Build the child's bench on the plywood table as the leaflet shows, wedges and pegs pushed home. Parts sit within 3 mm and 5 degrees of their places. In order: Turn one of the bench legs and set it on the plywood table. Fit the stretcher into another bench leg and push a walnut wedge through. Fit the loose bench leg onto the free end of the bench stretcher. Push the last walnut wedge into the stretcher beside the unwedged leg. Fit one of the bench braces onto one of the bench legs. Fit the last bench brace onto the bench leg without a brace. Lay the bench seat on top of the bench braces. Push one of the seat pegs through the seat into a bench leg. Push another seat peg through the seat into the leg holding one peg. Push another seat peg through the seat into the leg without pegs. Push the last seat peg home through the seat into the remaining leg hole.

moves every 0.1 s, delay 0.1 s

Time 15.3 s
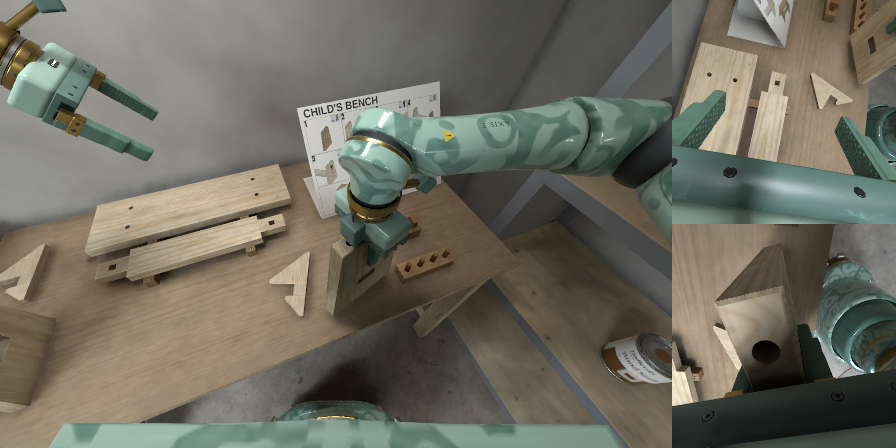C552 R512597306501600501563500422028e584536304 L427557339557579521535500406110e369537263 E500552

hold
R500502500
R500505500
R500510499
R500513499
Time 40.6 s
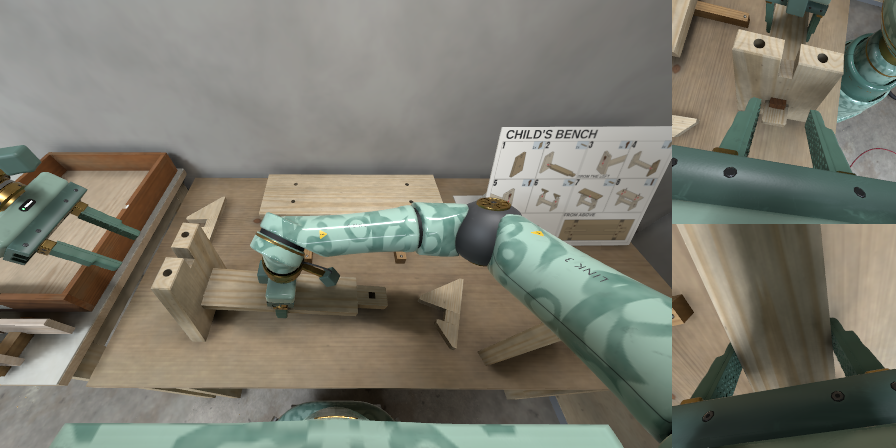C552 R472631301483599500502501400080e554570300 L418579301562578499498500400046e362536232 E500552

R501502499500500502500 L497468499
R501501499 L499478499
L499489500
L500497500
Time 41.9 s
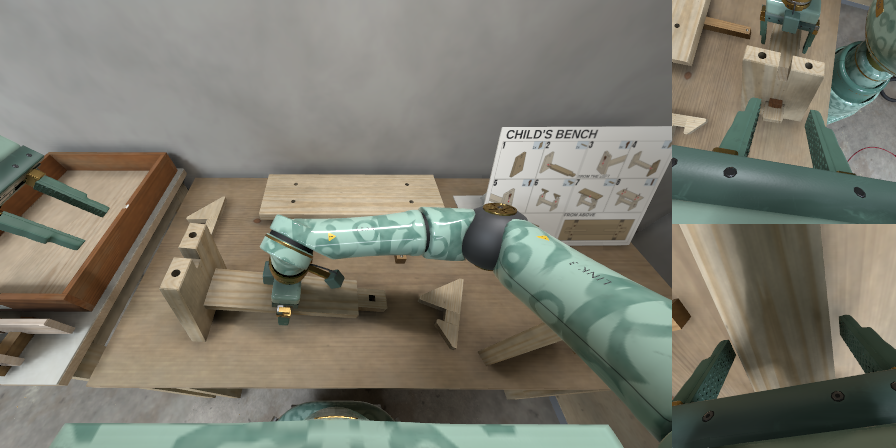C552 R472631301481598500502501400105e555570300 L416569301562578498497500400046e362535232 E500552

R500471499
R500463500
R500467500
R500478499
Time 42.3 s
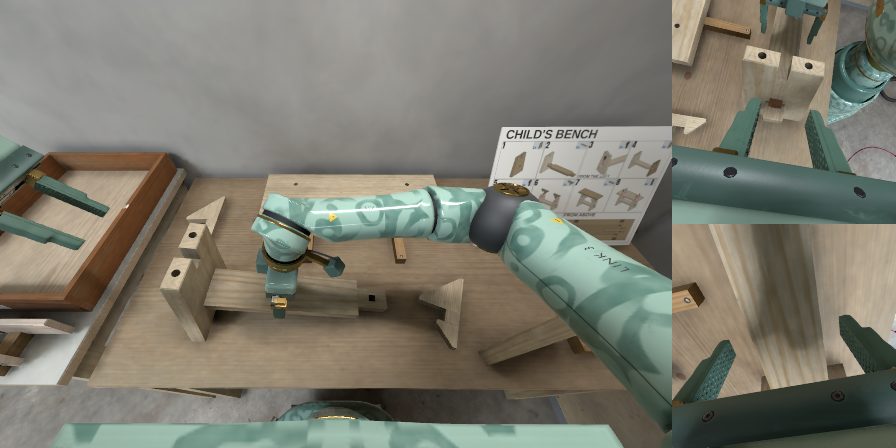C552 R472618301481598500502501400105e556563303 L416569301562578498497500400046e362535232 E500552

R500489499
hold
hold
R507495500500499499496
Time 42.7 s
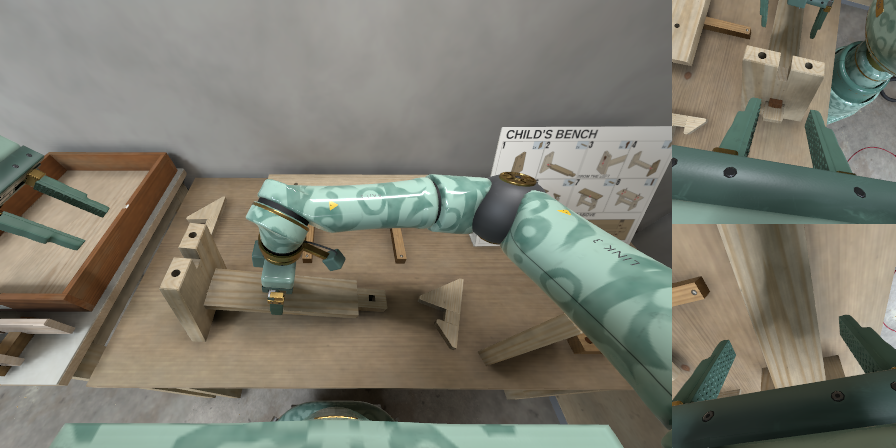C552 R472615301481598500502500400105e555561304 L416569301562578498497500400046e362535232 E500552

R516489500500499499492
R528483500500498499500
R539478501501497498496
R546477501501497498500e541484500
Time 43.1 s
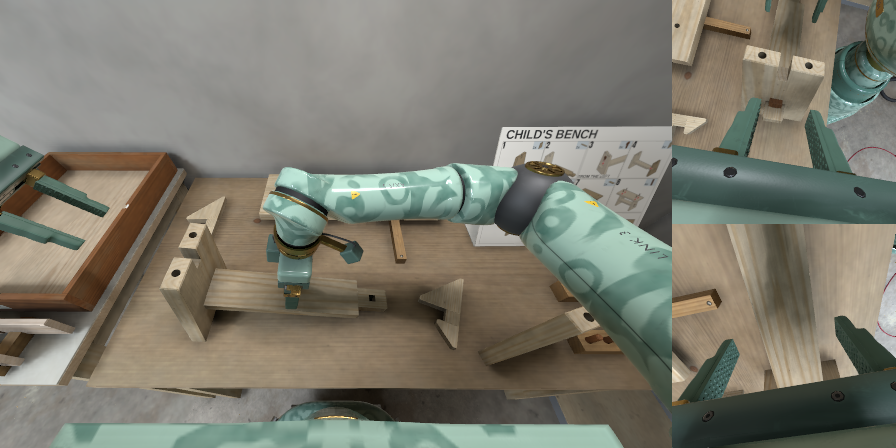C552 R484608301483598501505501400093e566555305 L416569301562578498497500400046e362535232 E500552

R551478501500497497496e545485497
R552479501500496497500
R553480501500496497496
R553481501500497497500
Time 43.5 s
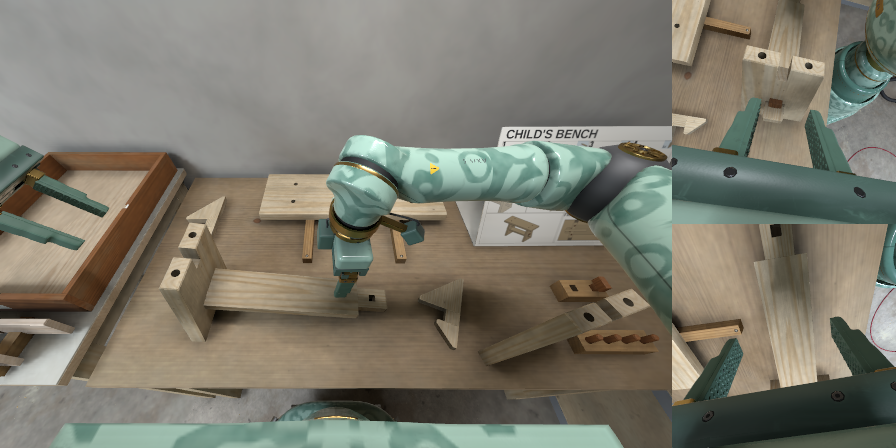C552 R506599302486599501510502401085e586548303 L416569301562578498497500400046e362535232 E500552

R553481501500497497497
R554482502500496497500
R555482502500496497496
R554483501500497497500
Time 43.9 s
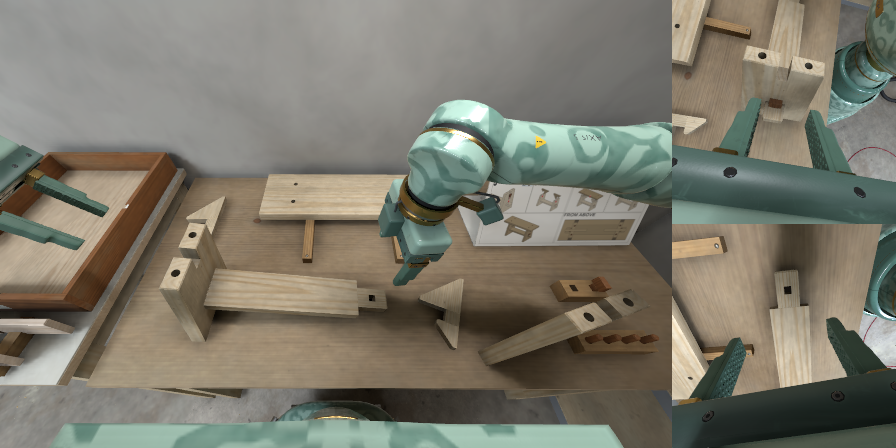C552 R529591303489599501516502401078e607540293 L416569301562578498497500400046e362535232 E500552

R555483501500497496500
R555484501500496496500
R554485501499496497500
R555486501499497497500
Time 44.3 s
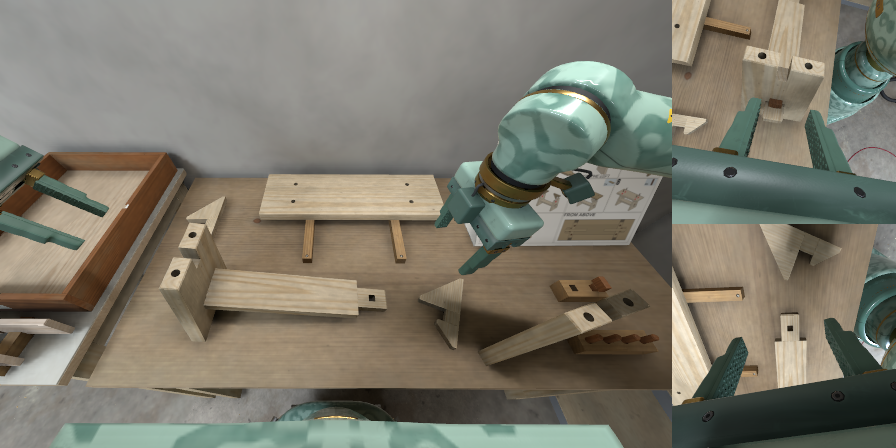C552 R553584304493600500521502402078e623534276 L416569301562578498497500400046e362535232 E500552

R555487501500497497500
R555489501500496497500
R555491502500496497500
R553495502500497497500
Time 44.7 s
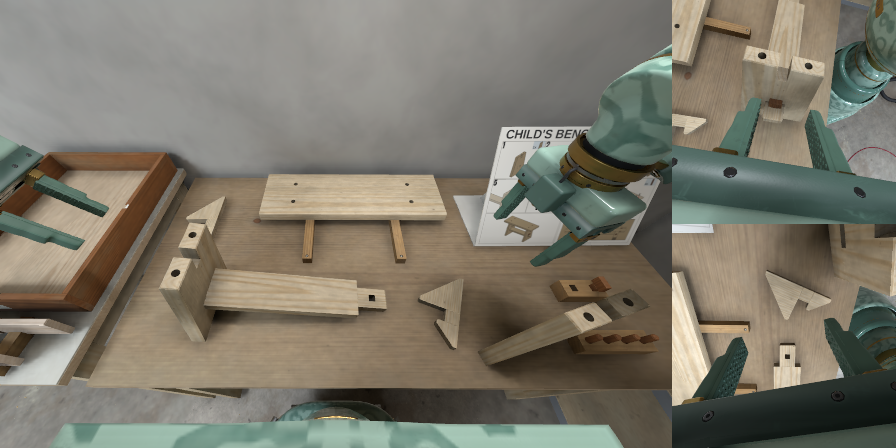C552 R576579305497600500527501404078e633532258 L416569301562578498497500400046e362535232 E500552

R549500502500498497500
R537503501500498498500
R524504501500498498500
R512503500
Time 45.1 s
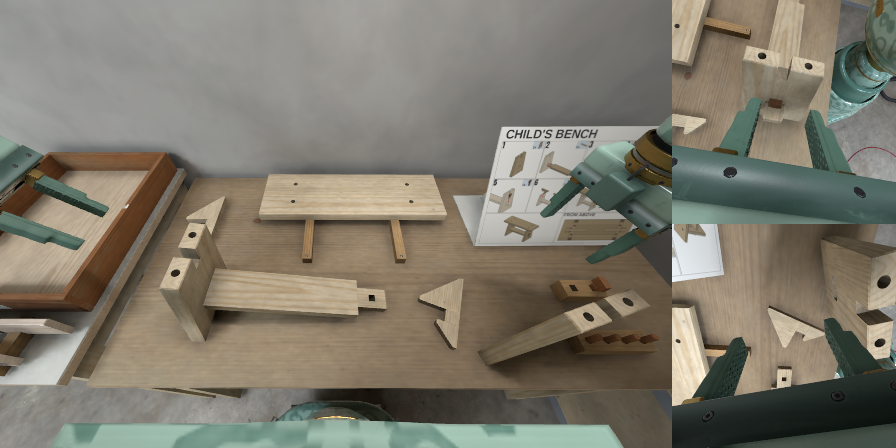C552 R592580306499600500530501405078e637534248 L416569301562578498497500400046e361535232 E500552

hold
hold
R500500500
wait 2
B496500500
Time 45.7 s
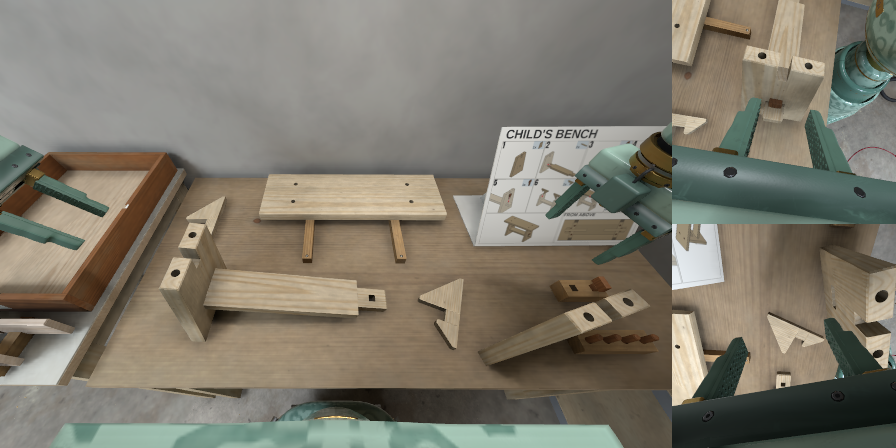C552 R593581306500600500530500405078e637534248 L416569301562578498497500400046e362535232 E500552

B484499501
B468497502
B455496502
R501498495 B451497502
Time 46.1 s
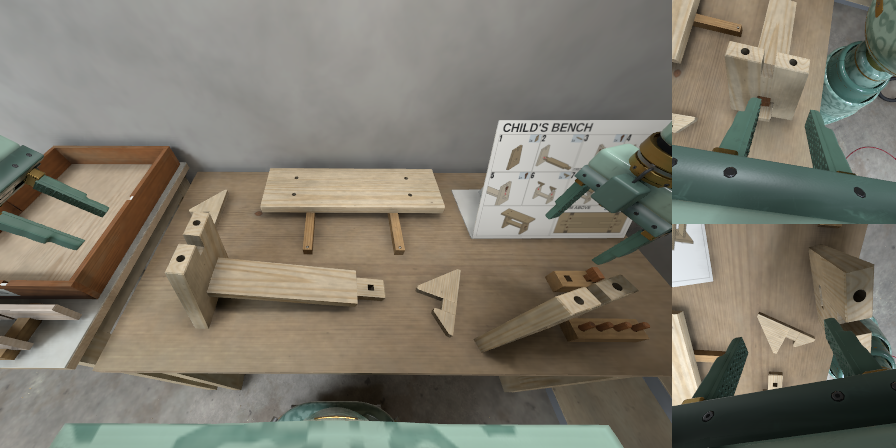C552 R593581306500600500530500405078e637534248 L416569301562578498497500400046e362535232 E500552

B454497503
B465497502
B482499501
hold
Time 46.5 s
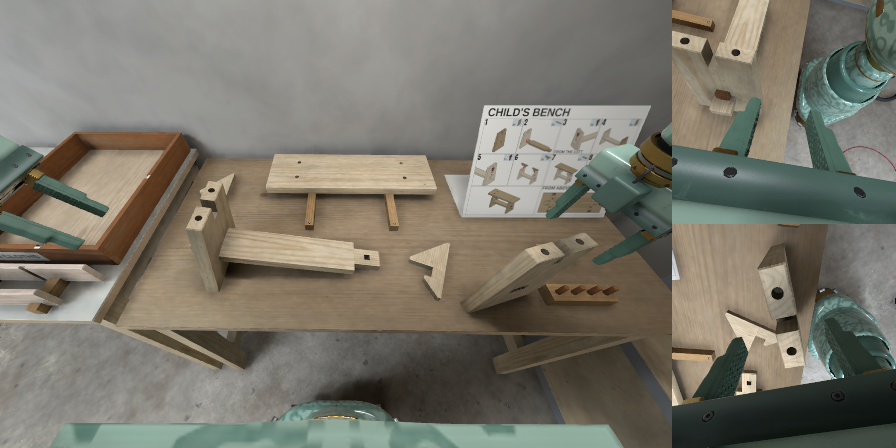C552 R593580306500600501530501405078e637534249 L416569301562578499497501400046e361536233 E500552

hold
hold
hold
hold
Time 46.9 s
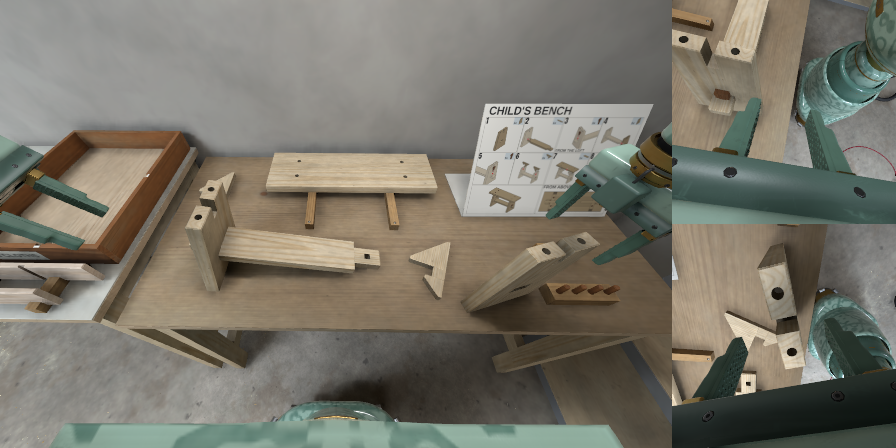C552 R593581306500600500530500405078e637534248 L416569301562578498497500400046e361535232 E500552

hold
R500501501500500500485
R500506500
R500514499500500500491
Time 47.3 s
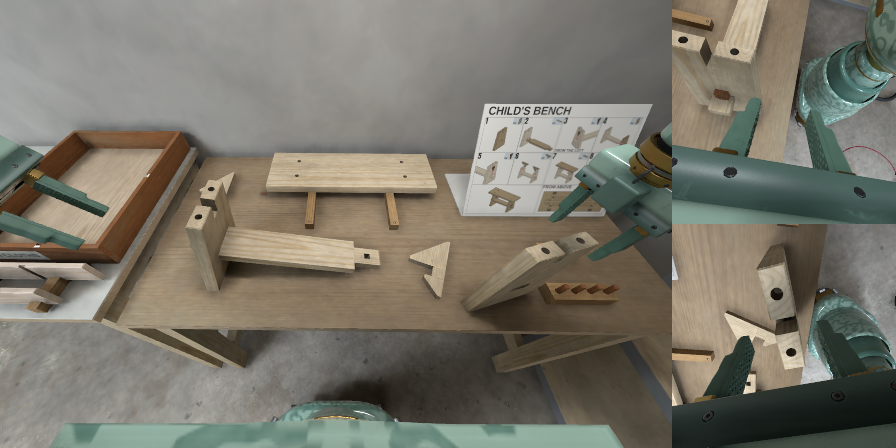C552 R593582306500600500530500405063e637534248 L416569301562578498497500400046e362535232 E500552

R501525500
R501534501
R501535501500501500500
R500531500
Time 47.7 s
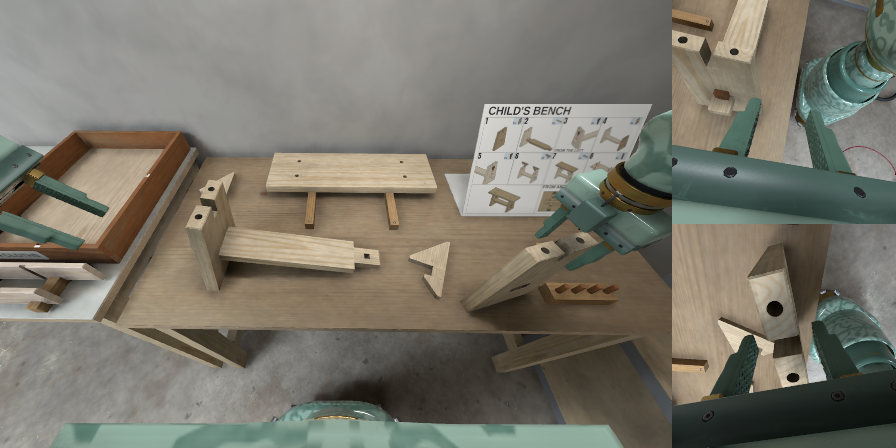C552 R594595306500600500529500404055e637537248 L416569301562578498497500400046e362535232 E500552

R500525500500500499500
R500521500
R500515500
R500509500
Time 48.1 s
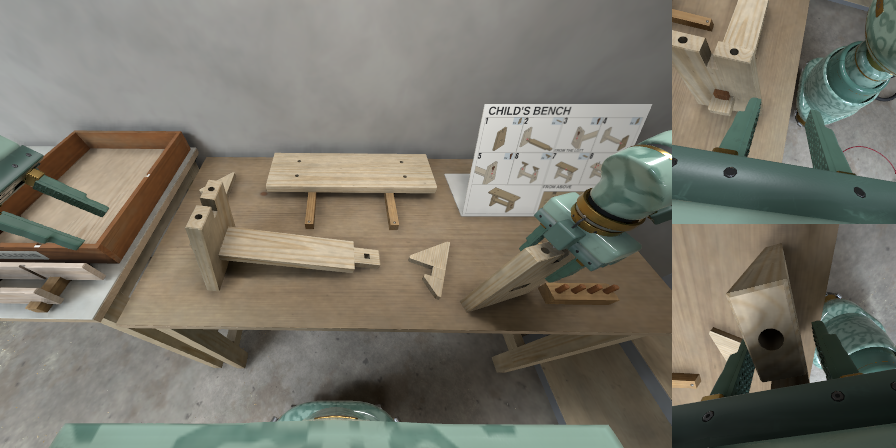C552 R594605306501600500529500404055e637539249 L416569301562578498497500400046e362535232 E500552

hold
hold
R500500500500500500460
R500500499500500500460
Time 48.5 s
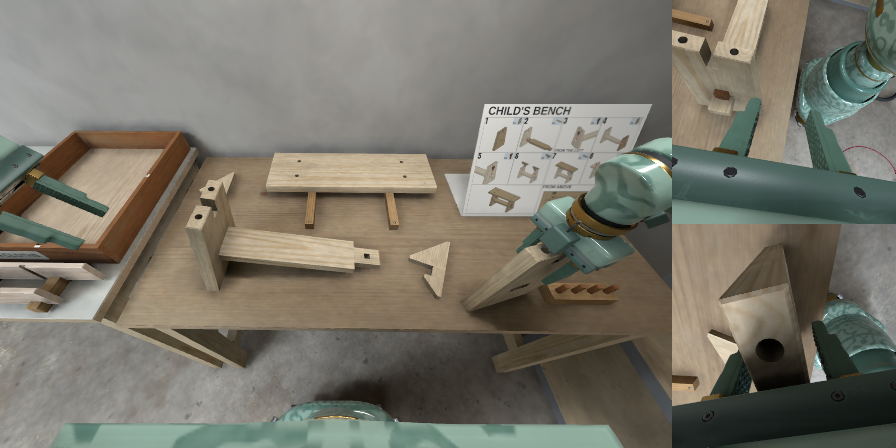C552 R594606306501600500529500404046e637539249 L416569301562578498497500400046e362535232 E500552

R500499499500500500460
R500499500500500500490
R500499500500500500490
R500499500501500500490
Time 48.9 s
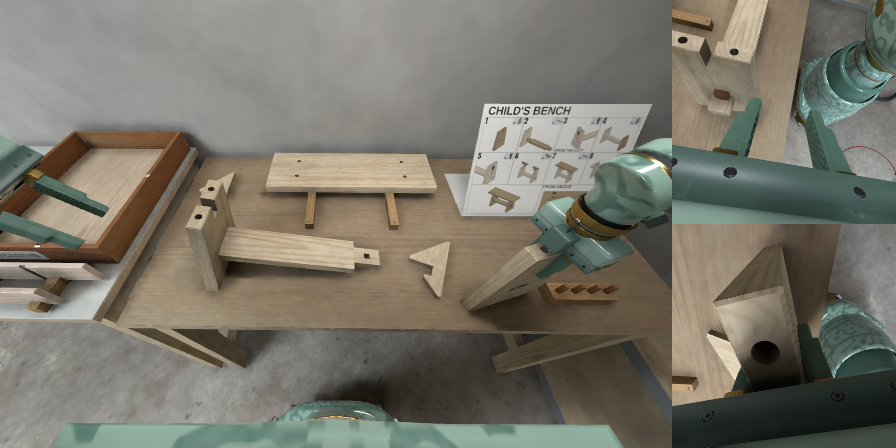C552 R594606306501600499529499404028e636539249 L416569301562578498497500400046e362535232 E500552

hold
hold
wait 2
R500494500 L507498503500500503513
R499488500500499500500 L516497507500500506526
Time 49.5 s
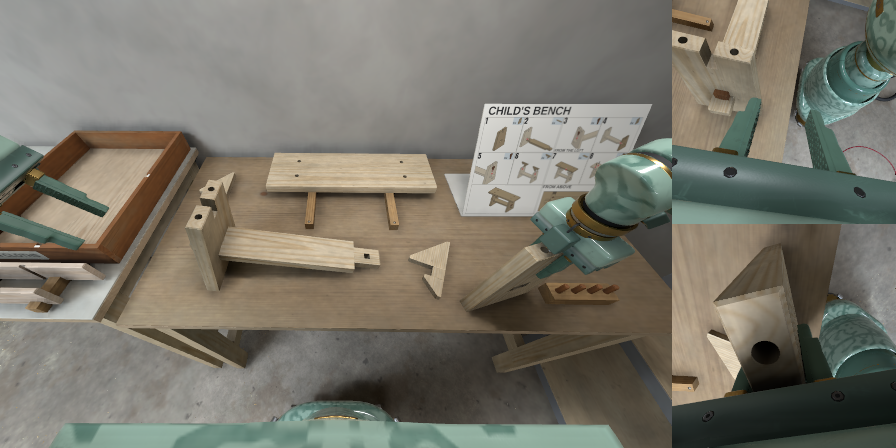C552 R594606306501600500529500404028e637539249 L417569301562579498497500400046e362535233 E500552

R494481502500496500500 L528499513500500510500
R488476504500492500500 L538503517500499514512
R479478508500487501500 L544507520500499516500
R473483511500484501500 L545511522500499517513
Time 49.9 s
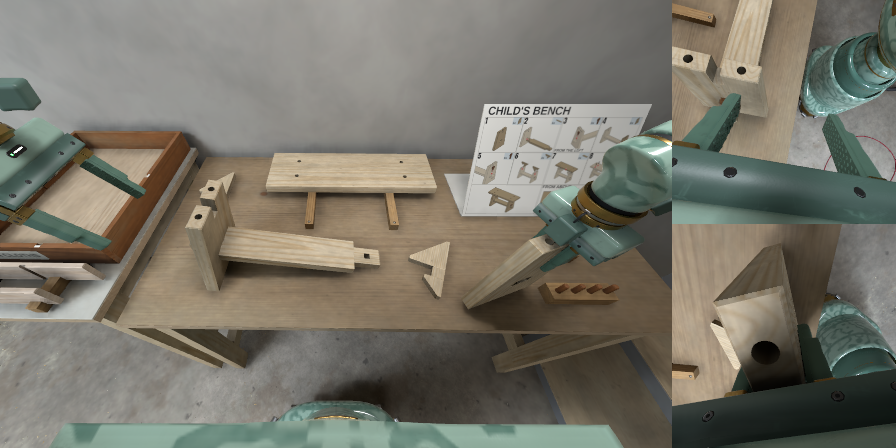C552 R590597307501600500538500407028e635537253 L430569307547588498498499400084e365536253 E500552

R469488513500482500500 L545514522501499517500
R468491513500481500500e487493532 L544516521501500517504e536494561
R467493512501481500500e485493531 L543519520500500517500
R467493513501481500500e483495531 L543521520500499517500
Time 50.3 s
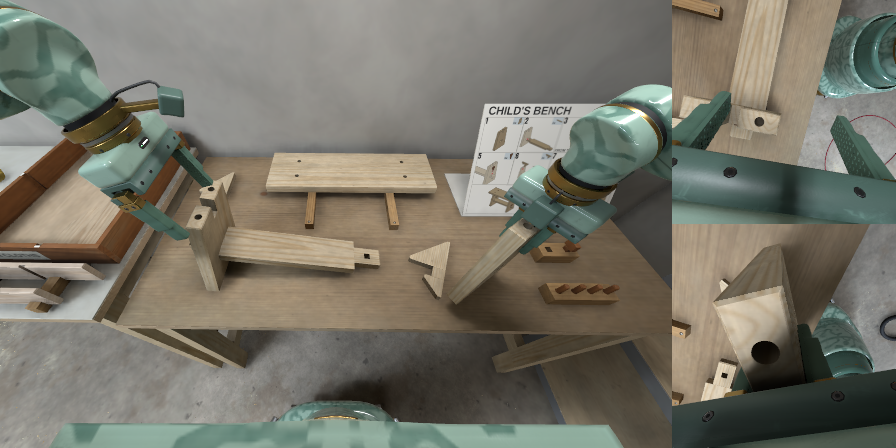C552 R576593313500600500562500422028e630535267 L450576317522597498498499400101e381535280 E500552

R467495513500481500500e482497530 L540525520501499517500
R466496513500481500500e479495530 L537528519501499517500
R467498512500481500500 L530533516501499516500
R467498513501481500500 L523535513501500515500
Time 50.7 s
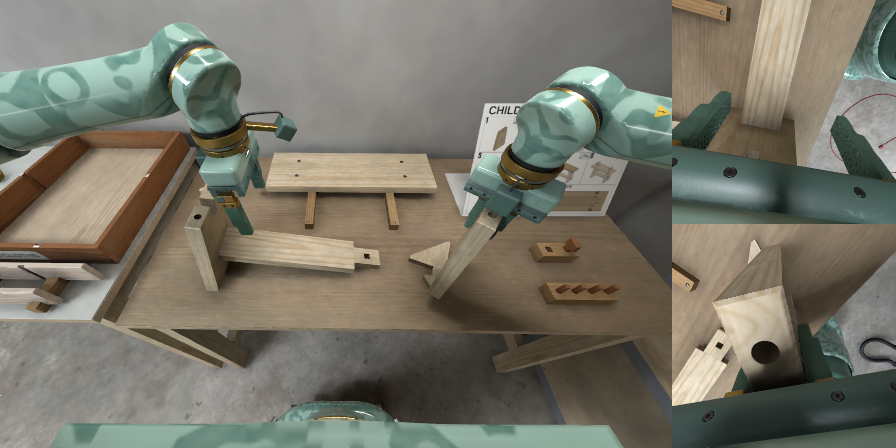C552 R561592319501600500582499443028e620533280 L467588325496600499500499400101e404534299 E500552

R466500513501481500500 L514530508501500512500
R467502513500481500500 L506521505501500508500
R467505512500481500500 L501512502
R469509511500481500500
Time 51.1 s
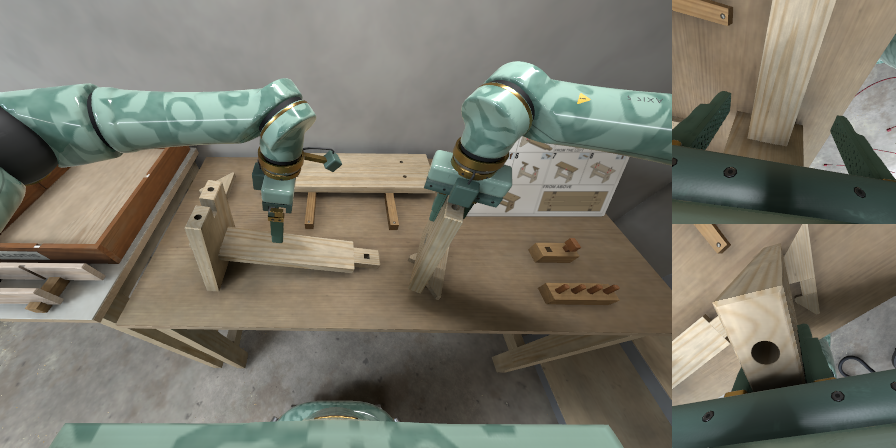C552 R547594325501600500595499469028e608533291 L473599329480598500500500400101e416536303 E500552

R474514510500482500500
R478517508501483501500 L500499499500500500500
R486515505501487501500
R493510502500492500500
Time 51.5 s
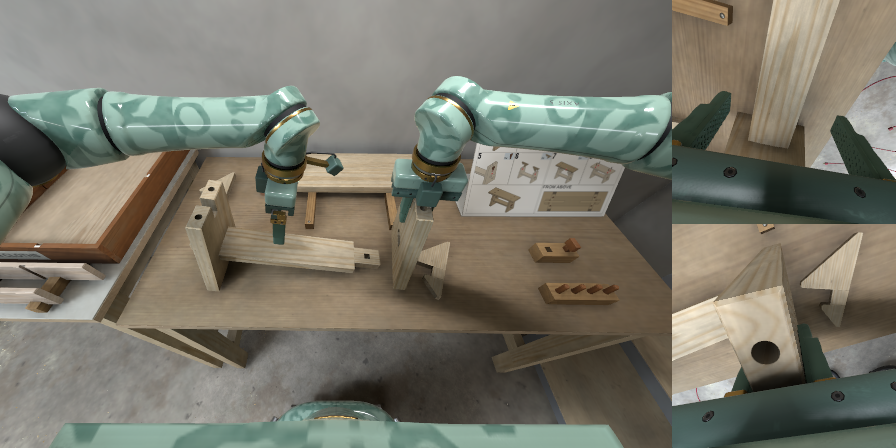C552 R536601329500600501600500495028e600536297 L473600329480598500500500400101e416536303 E500552

R497505501500496500500
hold
hold
hold
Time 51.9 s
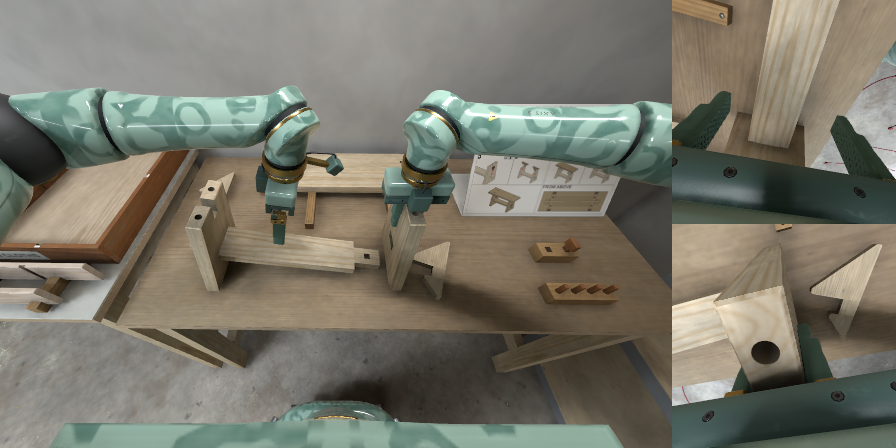C552 R535603329500600501600500501028e599537297 L473600329480598500500500400101e416536303 E500552

L498508499
L496519499
L494533498500501500500
L493544498
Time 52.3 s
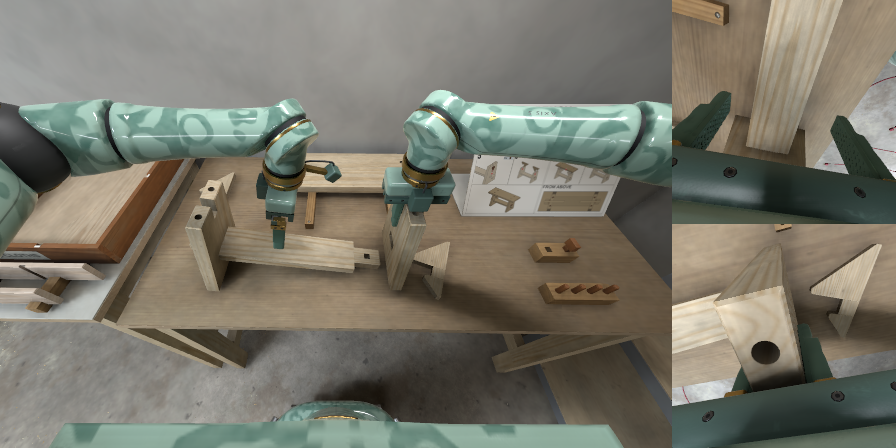C552 R535603329500600501600500501028e599537297 L471608329480598500500500400101e415541303 E500552

L492545498500501500500
L492540499
L493532499500501500500
L495524499
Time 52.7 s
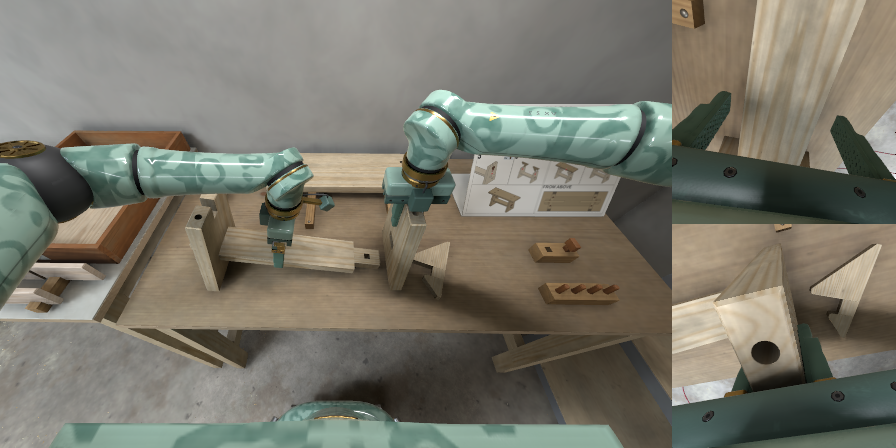C552 R535603329500600501600500501028e599537297 L468626328480598500498499400101e414551302 E500552

L497517499
L498511499
L499505500
hold
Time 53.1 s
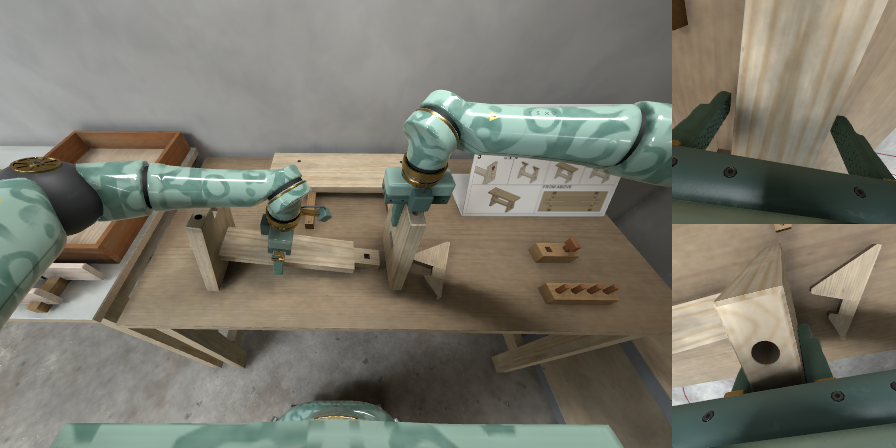C552 R535603329500600501600500501028e599537297 L467631328480598500498499400101e414554301 E500552

L500499499
L500499499500500500460
L500499499500500500460
L500499499500500500460
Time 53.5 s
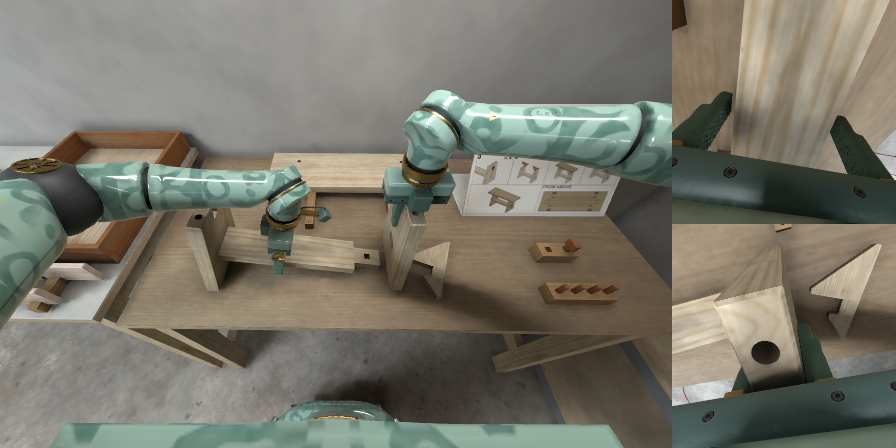C552 R535603329500600501600500501028e599537297 L467631328480598500498499400079e414554301 E500552

L500499499500500500490
L500499499500500500490
L500499499500500500490
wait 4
L499498499500500499500
L498496500500500497500
L498493500500500495500
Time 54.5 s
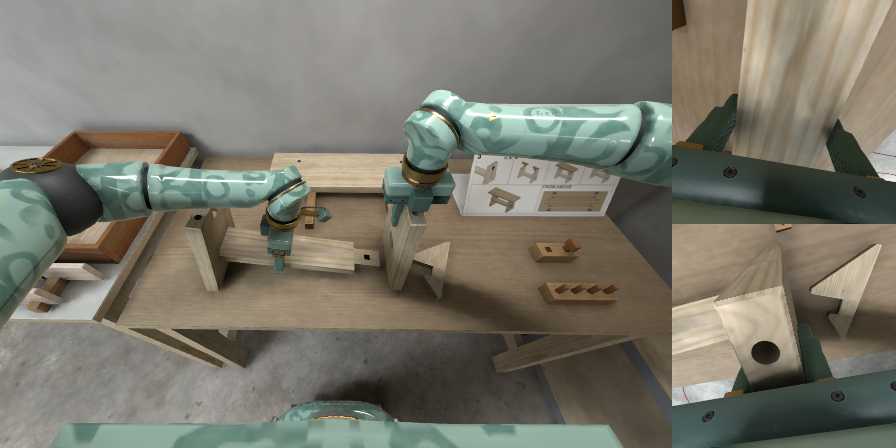C552 R535603329500600501600500501028e599537297 L467631328481598500498499400080e413554301 E500552

L497491499500500494500
L497490499500500493500
L496490499500500492500
L496490499500500493500
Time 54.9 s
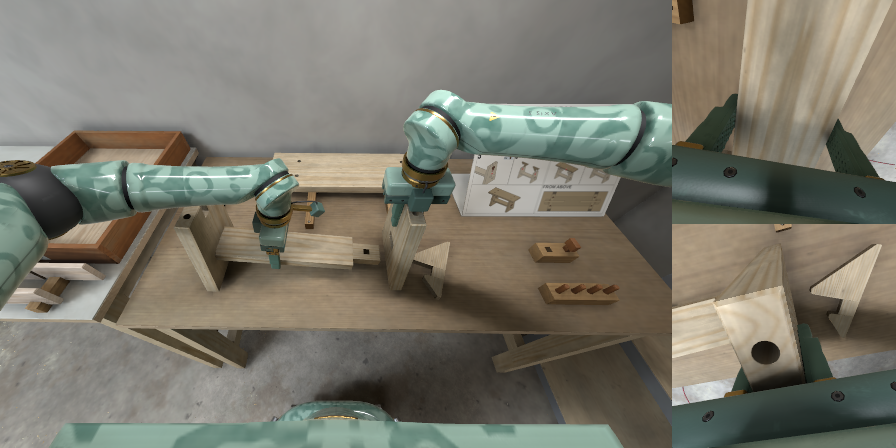C552 R535603329500600501600500501028e599537297 L466628328490600500498500400080e406553298 E500552

L497491499500500494500
L498492500500499495500
L498493500500500496500
L498494499500500497500
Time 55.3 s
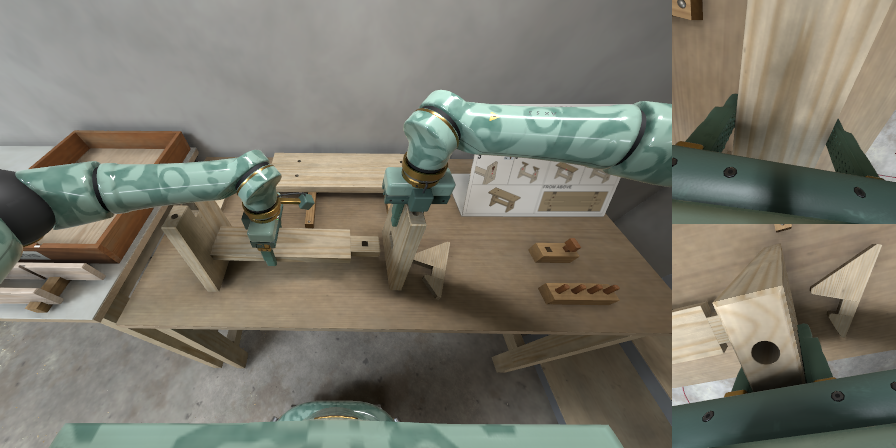C552 R535603329500600501600500501028e599537297 L465625328499600499498499400080e401553295 E500552

hold
hold
hold
R497498498500502500500
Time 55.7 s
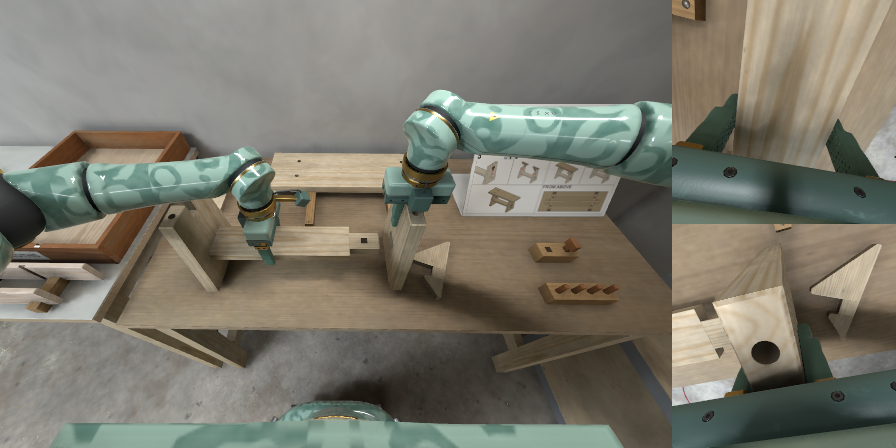C552 R535603329500600501600500501028e599537297 L464624328501600499498499400080e400553295 E500552

R494499496500504500500
R491500495500506500500
R490501494500507500500
R490501495500506500500
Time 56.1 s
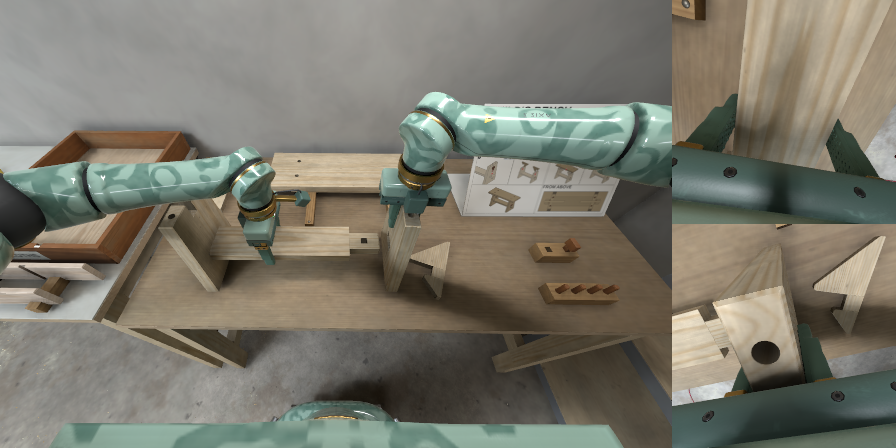C552 R532604328500600501600500494028e597538299 L464624328501600499498499400080e401553295 E500552

R492500496500505500500
R494499497
R495498498500501500500
R495498500
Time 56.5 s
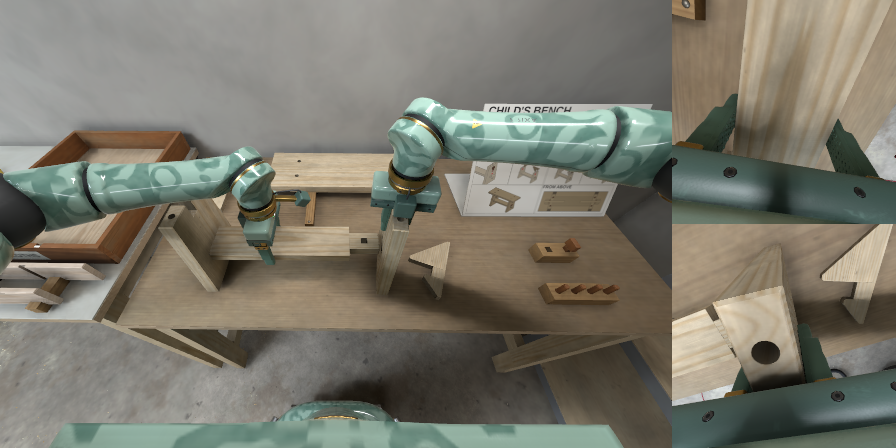C552 R529605327500600500599500488028e595538300 L464624328501600499498499400080e401553295 E500552

R496498500
R498498501
R499497502
R499497502500499500500
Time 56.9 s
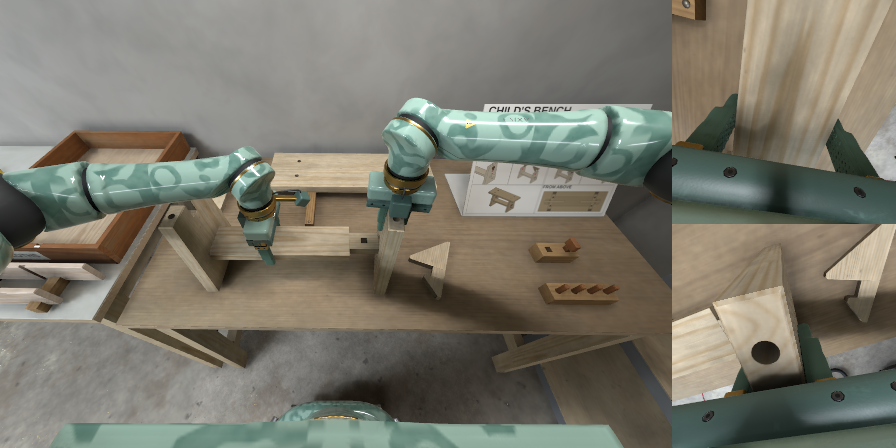C552 R527605327500600500599500487028e594538300 L464624328501600499498499400080e400553295 E500552

R498498500500498500500
R497498499501495500500
R496498499501493500500
R495497499500493500500
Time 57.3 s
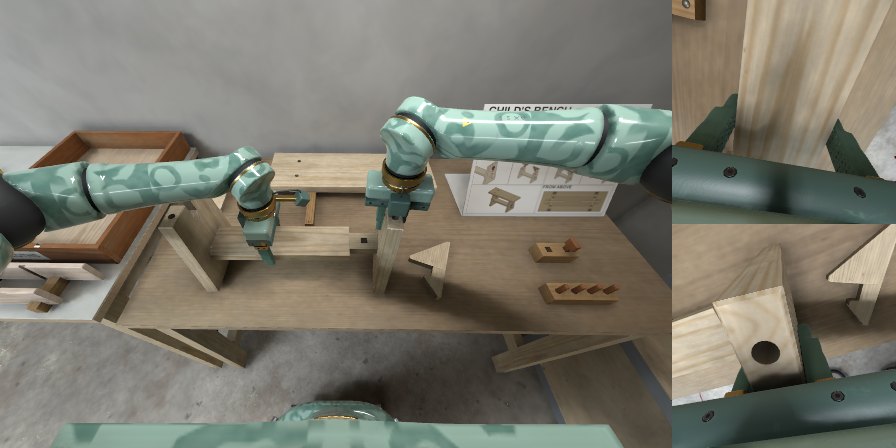C552 R526605328500600501600500493028e593538301 L464624328501600499498499400080e400553295 E500552

R494498499500495500500
R496498499500497500500
hold
L500498500
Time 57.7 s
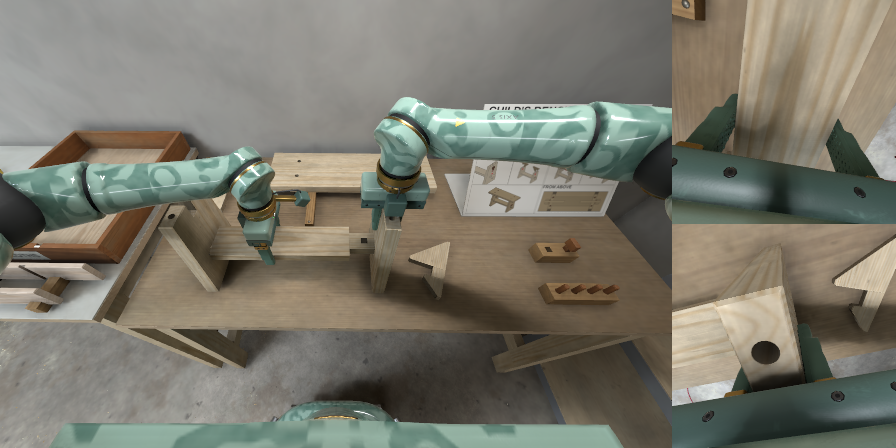C552 R525605328500600501600500500028e591538301 L464624328501600499498499400080e400553295 E500552

hold
hold
R497498498
R493498498
R488498499
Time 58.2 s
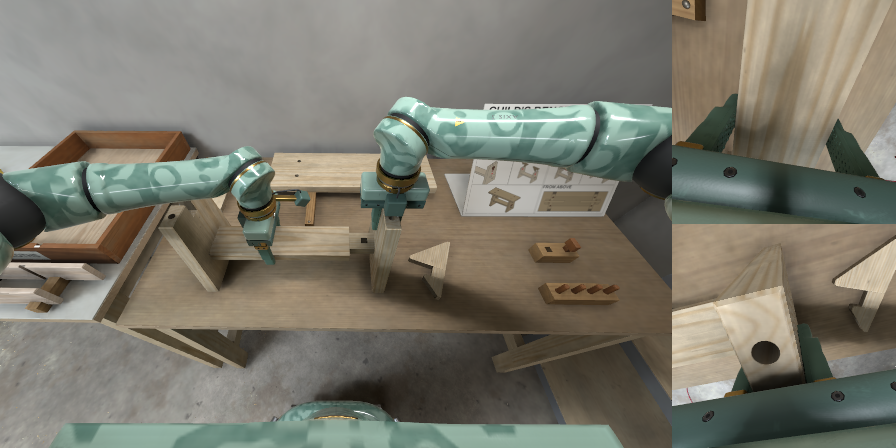C552 R524605328500600501600500500028e590538302 L464624328501600499498499400080e400553295 E500552

R484497499
R482497499
R481498499
R483498499
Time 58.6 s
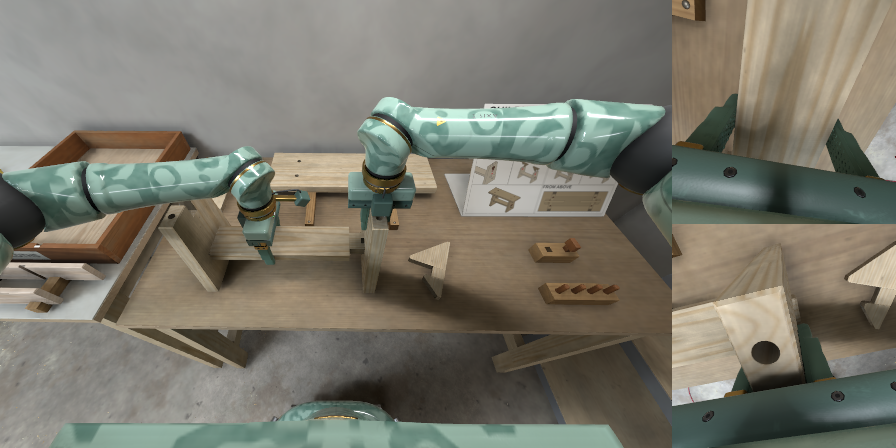C552 R517605328501600501600499499028e583538304 L464624328501600499498499400080e400553295 E500552

R486498498
R489497499
R492498499
R495498499
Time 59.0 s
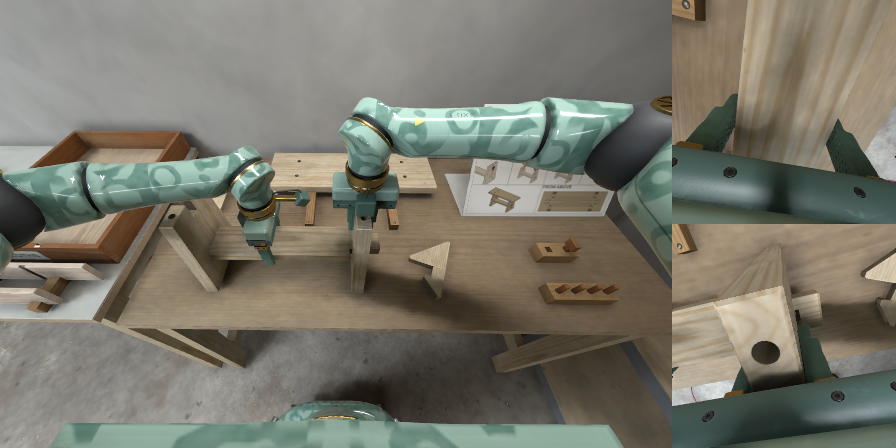C552 R511605328500600501600500500028e579538305 L464624328501600499498499400080e400553295 E500552

R497498499
hold
hold
hold
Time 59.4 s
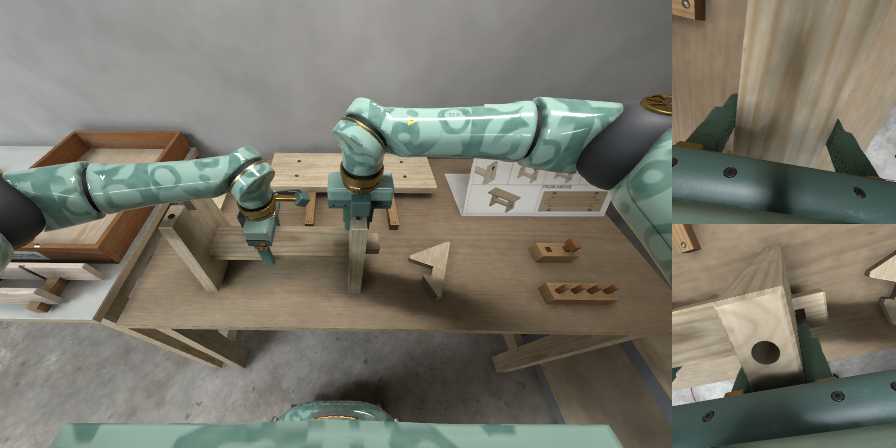C552 R510605328501600501600499500028e578538306 L464624328501600499498499400080e400553295 E500552

R499498498
hold
R499500499 L501499499500499501500
R498501499
R498500499 L502499499
R498499499
L502498499500499500500e501504500
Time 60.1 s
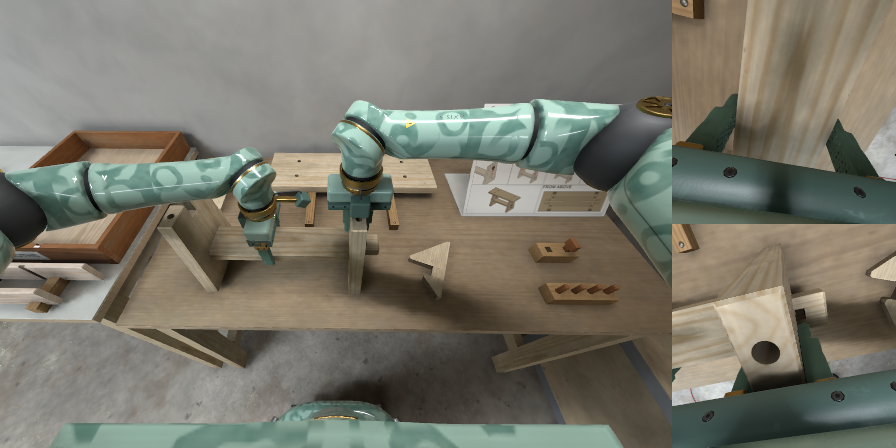C552 R510606328502600501600498500028e578539306 L464624328500600499498499400080e401553295 E500552

hold
hold
hold
R498500498500500502533 L502499500500499500525
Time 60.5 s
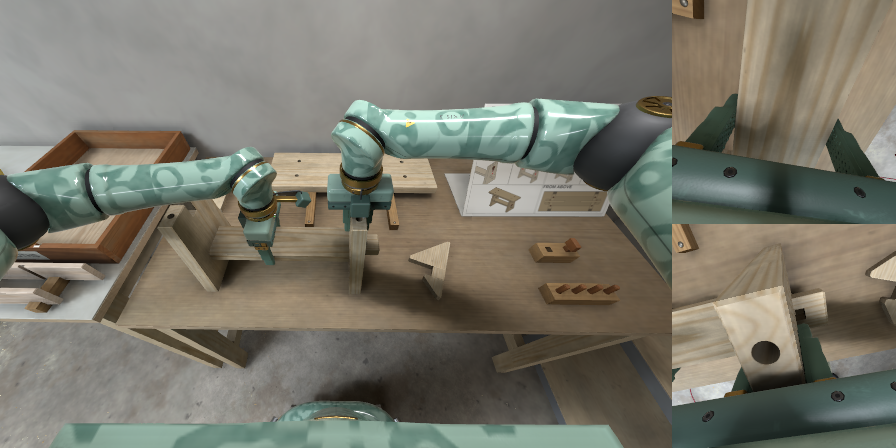C552 R510606328502600500600498500028e578538306 L464624328500600499498499400080e401554295 E500552

hold
L500500499
hold
R500496500 L500496499
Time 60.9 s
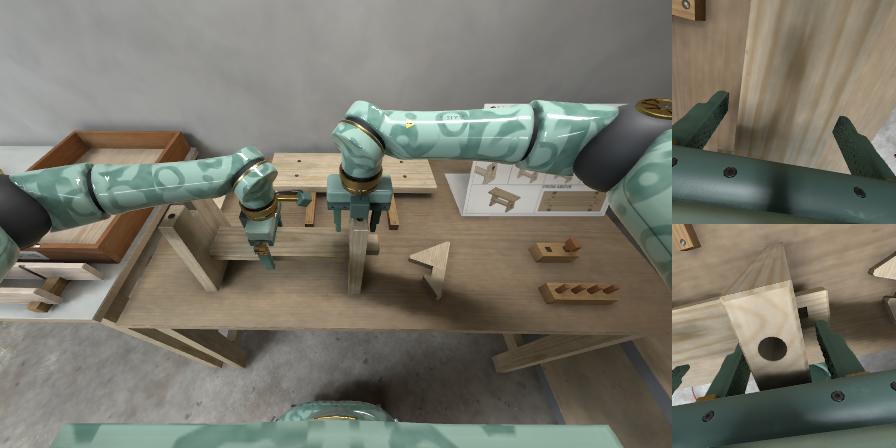C552 R510606328500600500600500500061e578539306 L464624328500600499498499400105e401554295 E500552

R500490500 L500489499
R501481499 L500477499
R501471498 L501465499
R500465499e501482499 L501458499
